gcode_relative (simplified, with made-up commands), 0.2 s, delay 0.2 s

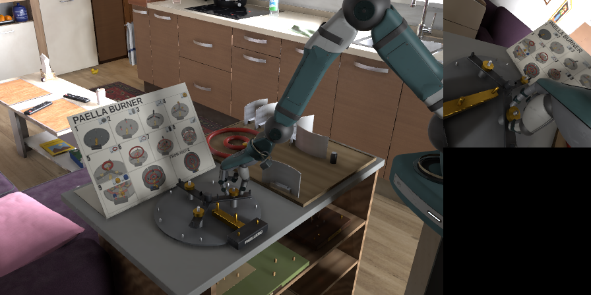R 495 -272 64, 0 0 -100, 83 -55 0, 10, tips 7 29 124, 24 64 126, 7 44 69. Base. Camera 778 742 751, -21 -86 -46, -97 23 1

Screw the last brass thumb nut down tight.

G91 G1 X0.0 Y0.0 Z0.0 A0.0 B0.0 C0.0 S0.0
M100 (thumb) 0.1 -8.0 2.7
M100 (index) -1.4 7.8 2.8
